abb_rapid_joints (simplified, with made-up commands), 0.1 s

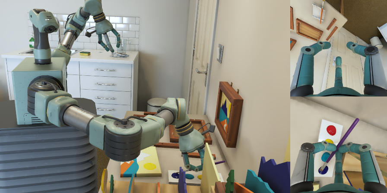R joints 84 57 -85 105 89 -102 -159, 578 -379 65, 43 -25 -87, -50 -87 0, 4, tips 0 -15 132, 7 4 131, -6 4 132. L joints 152 56 -95 121 -109 134 156, 333 280 392, 40 8 -91, -70 67 -24, 47, tips 0 32 147, 27 -16 146, -27 -16 146. Torso joints 266. Base. Camera 166 -1123 593, 23 92 -31, 97 -23 4
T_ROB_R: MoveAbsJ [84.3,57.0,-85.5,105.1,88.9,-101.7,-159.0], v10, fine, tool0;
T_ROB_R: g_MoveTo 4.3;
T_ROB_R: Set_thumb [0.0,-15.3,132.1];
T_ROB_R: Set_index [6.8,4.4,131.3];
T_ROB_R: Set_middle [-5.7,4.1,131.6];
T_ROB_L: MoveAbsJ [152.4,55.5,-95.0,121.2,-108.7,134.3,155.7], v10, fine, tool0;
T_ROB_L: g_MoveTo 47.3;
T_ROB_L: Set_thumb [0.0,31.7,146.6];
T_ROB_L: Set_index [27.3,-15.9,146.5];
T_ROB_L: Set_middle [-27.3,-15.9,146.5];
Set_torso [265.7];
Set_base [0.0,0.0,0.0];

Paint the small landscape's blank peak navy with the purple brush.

T_ROB_R: MoveAbsJ [84.0,57.3,-85.3,104.5,88.6,-101.1,-160.1], v30, fine, tool0;
T_ROB_R: g_MoveTo 0.0;
T_ROB_R: Set_thumb [0.0,-12.0,129.7];
T_ROB_R: Set_index [3.3,1.6,128.9];
T_ROB_R: Set_middle [-2.6,1.5,128.9];
T_ROB_L: g_MoveTo 47.2;
T_ROB_L: Set_index [27.2,-16.2,147.0];
T_ROB_L: Set_middle [-27.3,-16.2,147.0];
